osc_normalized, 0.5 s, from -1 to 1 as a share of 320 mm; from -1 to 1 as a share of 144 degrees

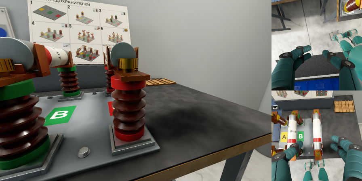R 376 -113 285, 50 -8 -86, -17 -99 0, 73, tips 0 -46 146, 12 45 147, -12 45 146. L 271 405 241, -1 0 -100, -36 -93 0, 29, tips 0 24 146, 12 -22 146, -12 -23 147. Base. Camera 179 -43 142, 85 -44 -29, -46 -89 0

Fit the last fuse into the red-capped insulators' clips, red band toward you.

[-0.015, 0.003, 0.019, 0.002, 0.001, 0.001, -0.19, 0.000, 0.000, 0.000, 0.000, 0.000, 0.000, 0.000, 0.000, 0.000, 0.000, 0.000, 0.000, 0.000, 0.000, 0.000, 0.55, 0.000, 0.000, 0.000, 0.000, 0.000, 0.000, 0.000, 0.000, 0.000, 0.000, 0.000, 0.000]
